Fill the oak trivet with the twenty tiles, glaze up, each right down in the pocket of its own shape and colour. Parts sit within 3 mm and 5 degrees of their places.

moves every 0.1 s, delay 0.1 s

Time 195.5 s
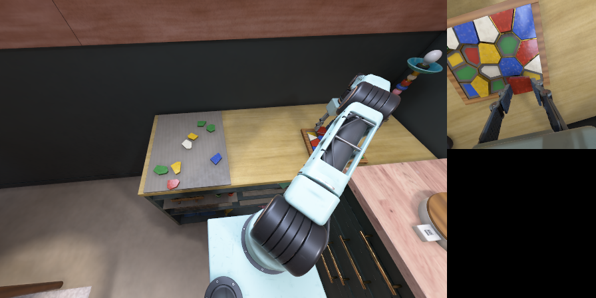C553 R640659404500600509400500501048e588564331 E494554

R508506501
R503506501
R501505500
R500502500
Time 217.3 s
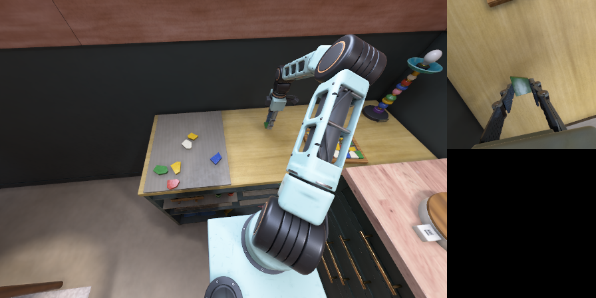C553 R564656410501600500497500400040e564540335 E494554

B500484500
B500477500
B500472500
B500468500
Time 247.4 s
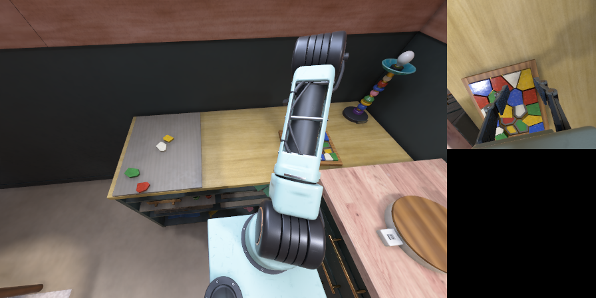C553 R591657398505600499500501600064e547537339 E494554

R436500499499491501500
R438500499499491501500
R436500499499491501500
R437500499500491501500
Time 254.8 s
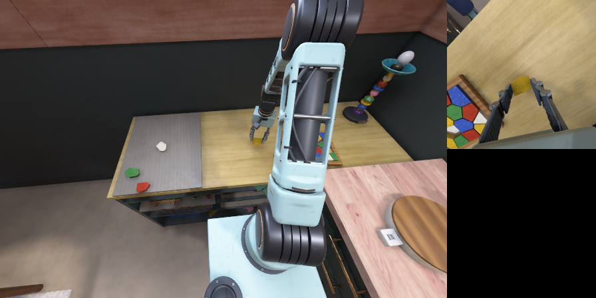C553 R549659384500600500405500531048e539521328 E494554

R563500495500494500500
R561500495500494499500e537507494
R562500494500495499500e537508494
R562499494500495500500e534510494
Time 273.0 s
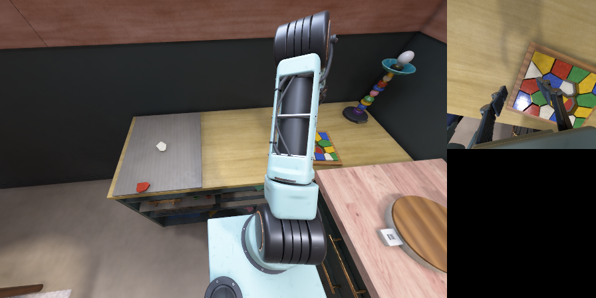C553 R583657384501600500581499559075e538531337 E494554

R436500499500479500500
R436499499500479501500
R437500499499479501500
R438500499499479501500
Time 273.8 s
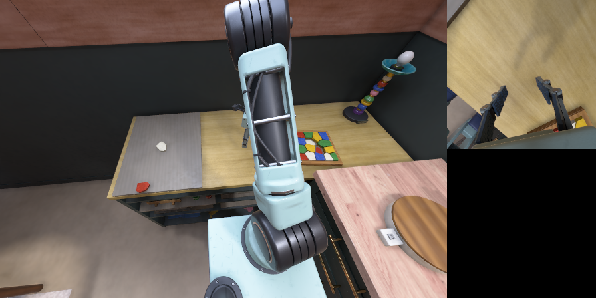C553 R528657383501600500529500596075e513522327 E494554

R438500499500479501500
R436500499500479501500
R436500499500479500500
R438500499500480500500
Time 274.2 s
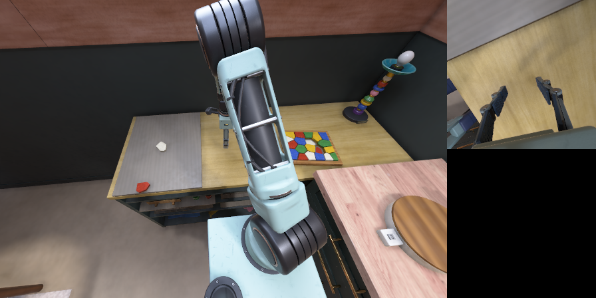C553 R500657383501600500497500600075e502523323 E494554

R437500499500479501500
R438500499500479501500
R437500499500479501500
R436499499500479500500
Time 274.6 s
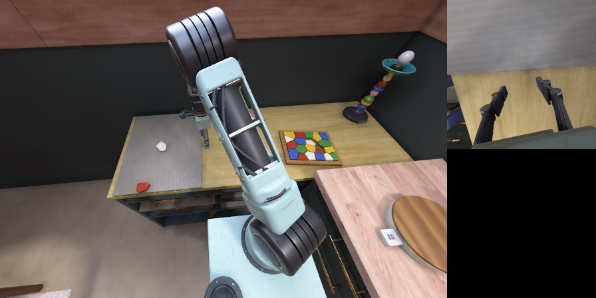C553 R473657382501600500466500594075e492526321 E494554

R436500499501479500500
R437500498501479501500
R437500498500479501500
R439500500500479501500
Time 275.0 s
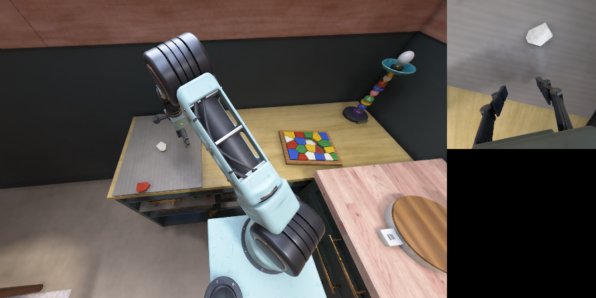C553 R445657382501600501438500579075e481534320 E494554

R445502500501481501500
R451503499501484501500
R464505500500488501500
R474507500500491501500
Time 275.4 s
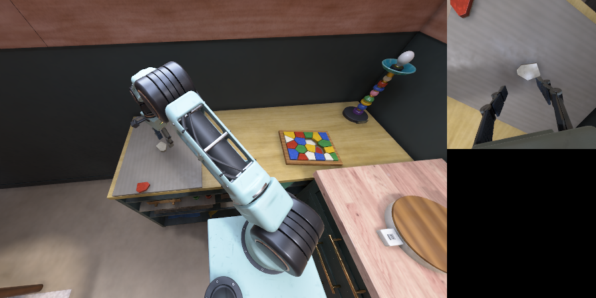C553 R422658382501600501420500559075e472546321 E494554

R486510500
R493510500501498501500
R497509500
R499507501
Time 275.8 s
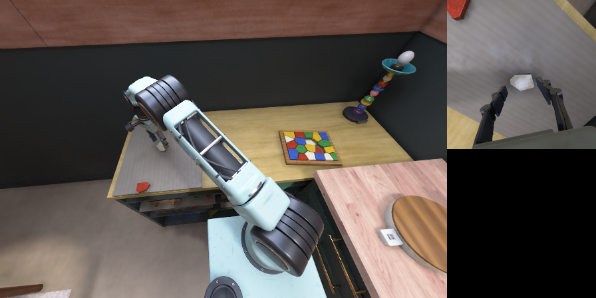C553 R416662381501600501416500554076e469553322 E494554

R500505500500500500500
hold
hold
hold
hold
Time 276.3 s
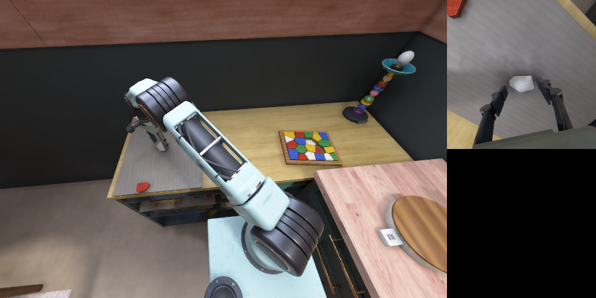C553 R416664381501600501416500554075e468554322 E494554

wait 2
R500504500
R501508500
R501509500499500500500
R500507501
hold
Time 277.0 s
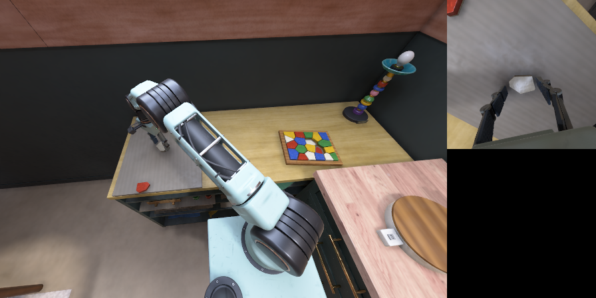C553 R416666381501600501416500554076e468556323 E494554

hold
hold
R500500500500500500478
hold
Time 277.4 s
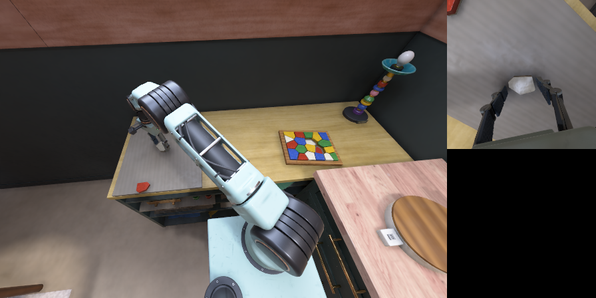C553 R416667382501600501416500554075e468557323 E494554

hold
hold
hold
hold
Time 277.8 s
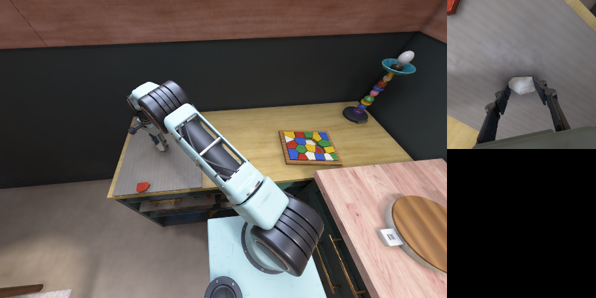C553 R416667382501600500416500554061e468557323 E494554

hold
R500500500500500500490
hold
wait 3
R500493500
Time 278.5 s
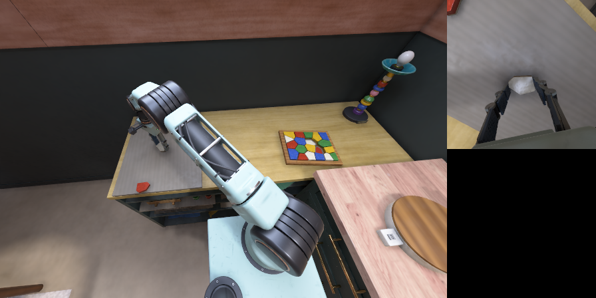C553 R416667382501600500416500554061e468557323 E494554

R501487500
R508483500
R517483500500499500500
R530486501500498500500
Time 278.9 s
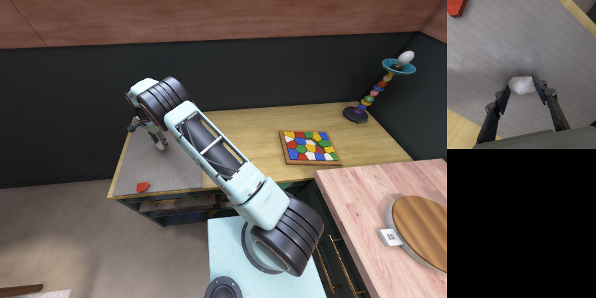C553 R417663381501600501416500554061e469553322 E494554

R543490502500497500500
R554494502500496499500
R559496502499495499500
R562498502499495499500
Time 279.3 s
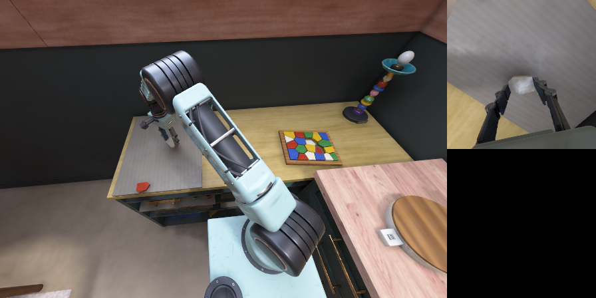C553 R435658382500600501413500550061e478540322 E494554

R563499503500496500500
R562500503500496499500
R562500502500495499500
R562500502500495499500
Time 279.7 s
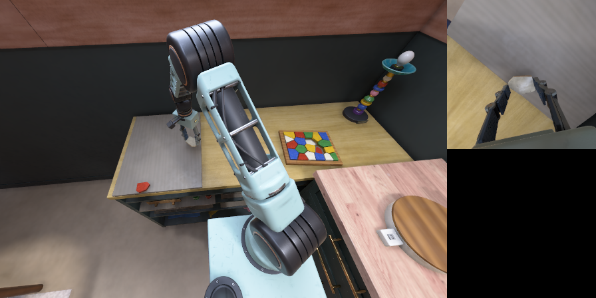C553 R462658383500600501410500544061e492529324 E494554

R562500503499496499500
R562500503499496499500
R561500503500496500500
R562499502500496500500
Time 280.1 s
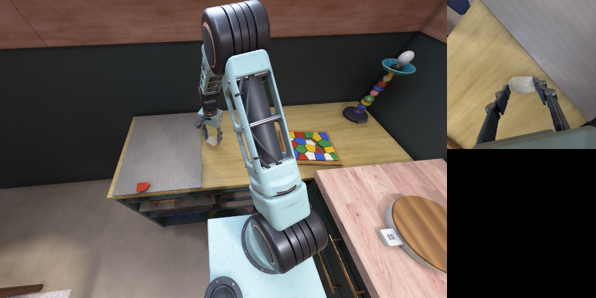C553 R489658384501600500407501537061e506524326 E494554

R562499503500495499500
R563500503500495499500
R562500503500496499500
R561500502500496500500
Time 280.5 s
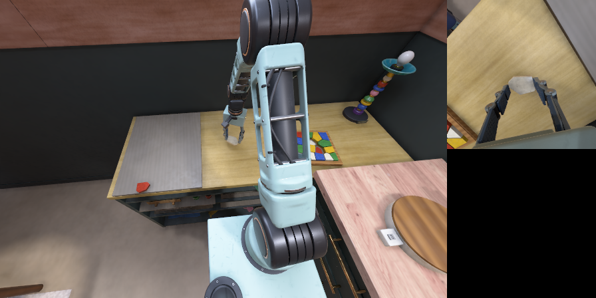C553 R517658385501600500405501530061e521521328 E494554

R562500503500495500500
R562499503500495499500
R562499503500496499500
R562500502500496499500
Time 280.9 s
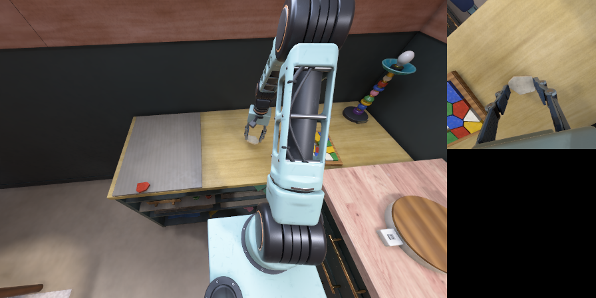C553 R543658386501600500403501524061e536522328 E494554

R562500503500496500500
R562500503500496500500
R563500503500496499500
R563500502500495499500
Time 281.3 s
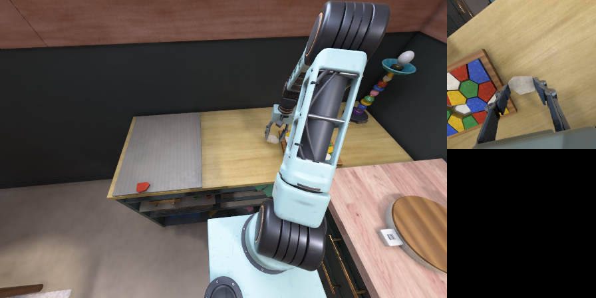C553 R571658387500600500402500517061e551525329 E494554

R561500502501495499500
R562500503501496499500
R561500503500496500500
R555500502500496500500
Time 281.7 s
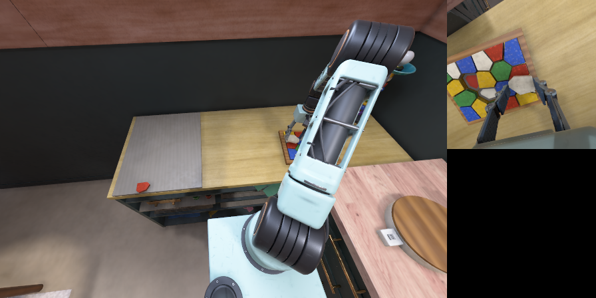C553 R598658388501600500401501510061e565532329 E494554

R547501502501497499500
R536502501501497499500
R525504501
R515505501
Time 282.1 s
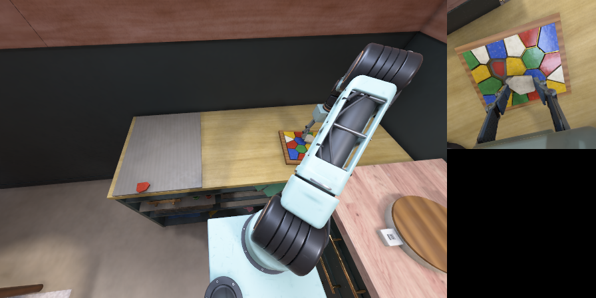C553 R619659389500600500400500505061e577541328 E494554

R508505501500500499500
R503505500
R500504500
hold
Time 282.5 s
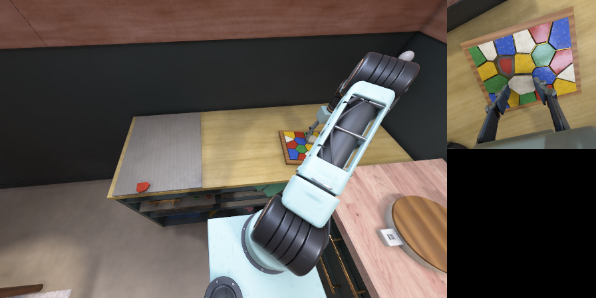C553 R623661389501600499400501504061e579544329 E494554

R500500500
hold
hold
R500504500
R500507500
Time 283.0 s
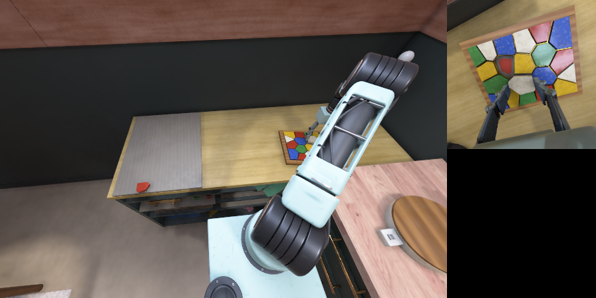C553 R623662389501600500400501504061e579545329 E494554

R500508500
R500506500
R500505500
R500503500
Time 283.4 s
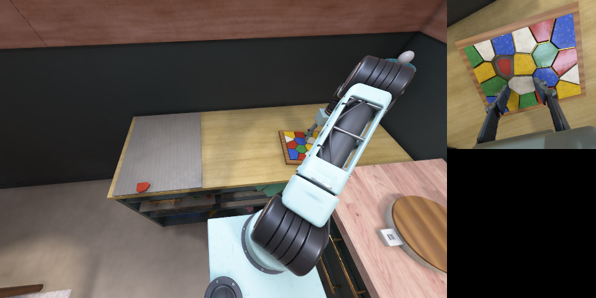C553 R623665389501600499400501504061e580546330 E494554

hold
hold
R500501500500499500510
R500501500500499500509
hold
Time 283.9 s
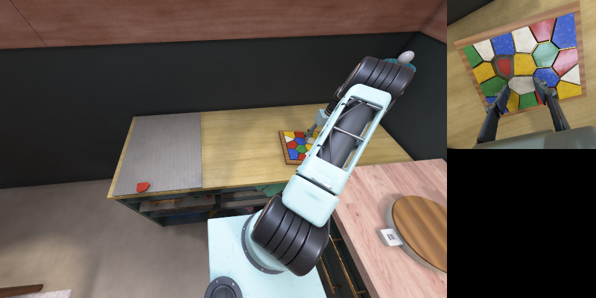C553 R623666389501600500400501504064e580547330 E494554

hold
hold
hold
R500494500
R499488500
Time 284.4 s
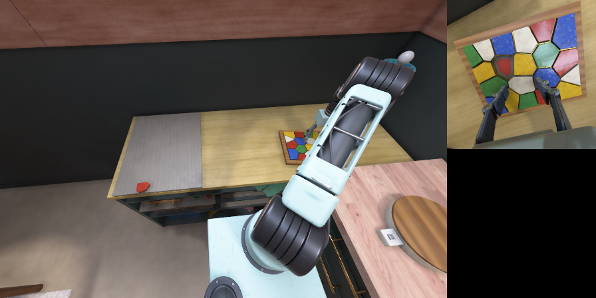C553 R623666389501600499400501503070e580547330 E494554

R492485498
R483486494
R470488491
R458492488499499501500
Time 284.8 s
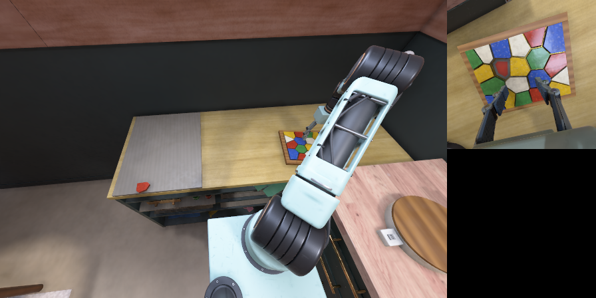C553 R618659388501600500400501504070e577541328 E494554

R447495485499498501500
R441498482
R439499481500499500500
R440500481500498500500
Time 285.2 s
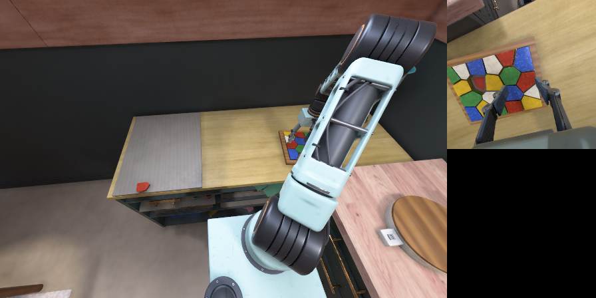C553 R595658381501600500400501502070e566528325 E494554

R440500481
R439500481499498501500
R439500482
R439500482499498501500
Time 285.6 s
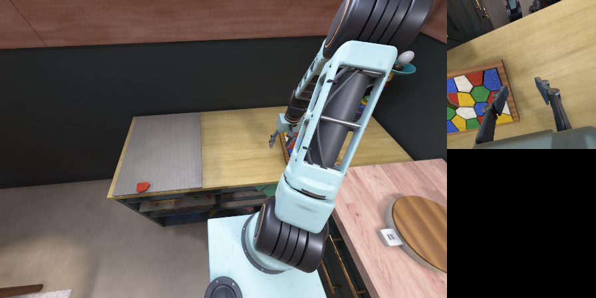C553 R568657373501600500400501499070e552519321 E494554

R439500481
R439500481500498501500
R439500481
R440500482499499500500
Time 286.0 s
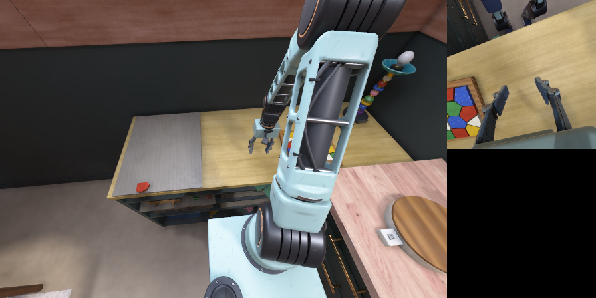C553 R542657365501600501400501496070e539513318 E494554

R439500482499498500500
R440500481
R439500481500498501500
R440500482
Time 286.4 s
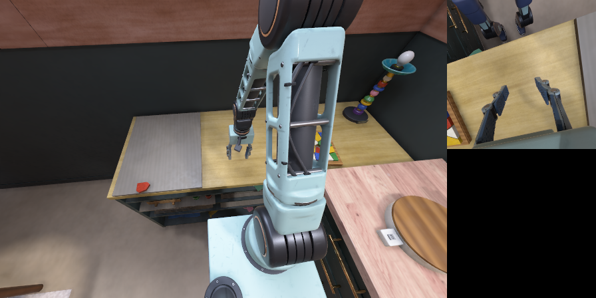C553 R515657357501600500400501494070e524511315 E494554

R439500481500498501500
R438500481
R440500482499498501500
R440500482
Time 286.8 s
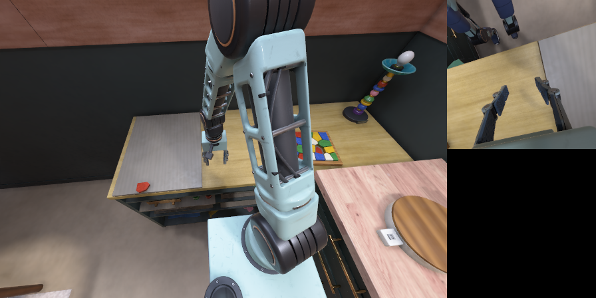C553 R488657349501600501400501492070e509510310 E494554

R438500482500498501500
R440500481
R440500481500498501500
R440500481
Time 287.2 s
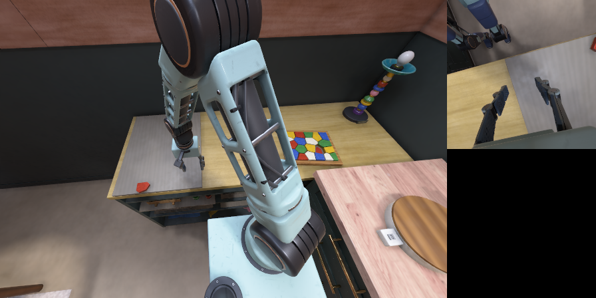C553 R462657341501600501401501489070e495513305 E494554

R439500481500498501500
R439500482
R439500482500498501500
R440500482
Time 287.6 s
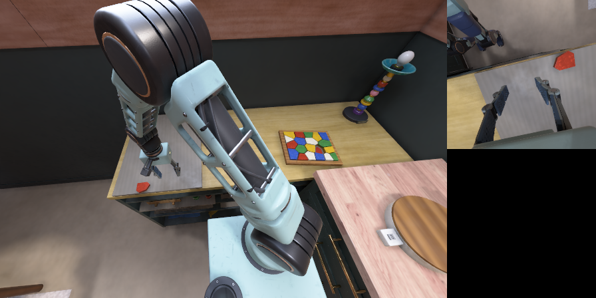C553 R435657333501600501401501487070e482518300 E494554

R445501483500499501500
R453502486500499501500
R464505489500499501500
R475508492500499501500
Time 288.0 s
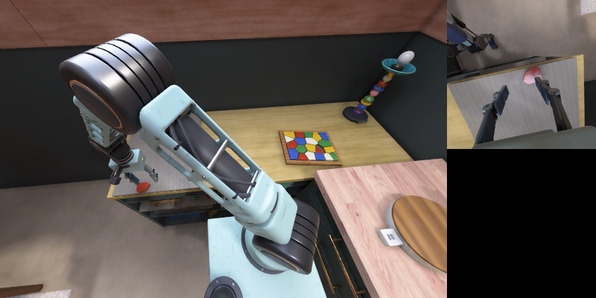C553 R413658326501600501401501485070e470526297 E494554

R486510496
R493510499
R497509500
R499507499
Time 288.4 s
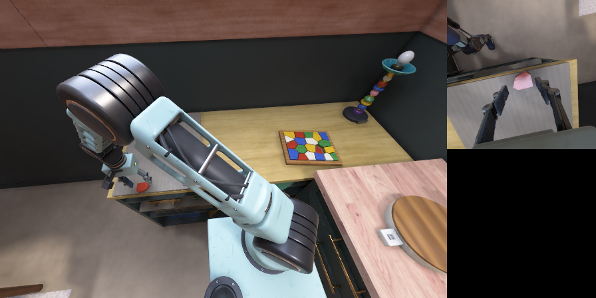C553 R407662324500600501401500484070e465532296 E494554

R500504500
hold
hold
hold
hold
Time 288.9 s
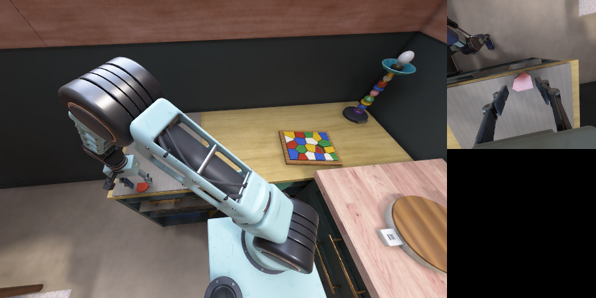C553 R407664324500600501401500484070e464533296 E494554

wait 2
R500504500
R500508500
R500509500
R500507500
hold
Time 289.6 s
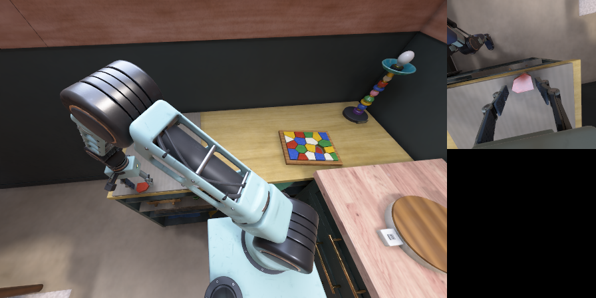C553 R407666324500600501401500484070e464534297 E494554

R500501500
hold
hold
R500500500500500499478
hold
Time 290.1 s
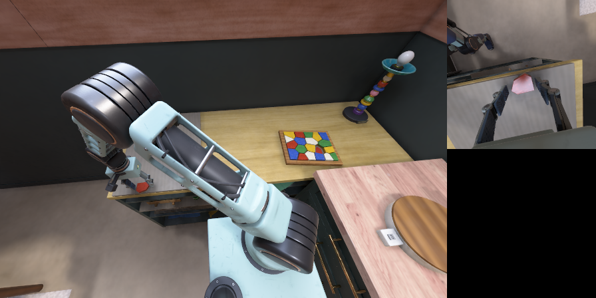C553 R407667324500600501401500484070e463535297 E494554

R500500500500500500500
R500500500
hold
hold
